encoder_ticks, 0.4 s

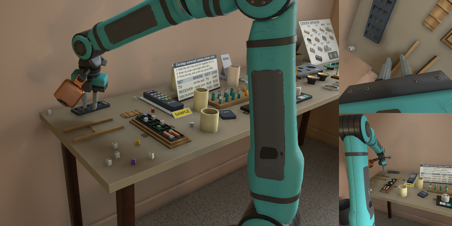R joints -40 5 109 -7 55 -114, 581 405 70, 21 5 -98, -38 -92 -13, 24. Camera -440 479 470, 86 -31 -39, -33 -94 3
1595,2100,3289,1968,2676,755,24

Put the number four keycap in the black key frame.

1557,2212,3158,1896,2639,558,24
